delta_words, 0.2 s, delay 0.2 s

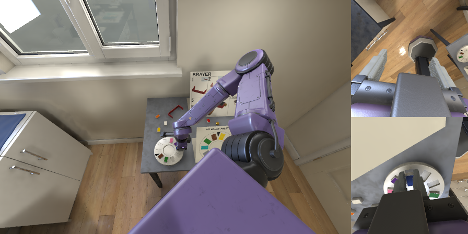R 28 691 292, 0 100 -1, 8 -1 -100, 18. L -510 298 31, 0 100 0, 74 0 67, 94. Base. Head -42 54. Camera 735, 0 81 59, 100 0 0

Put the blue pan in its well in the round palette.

R right 3 down 12 away 1 close 4 B500500500 E500500
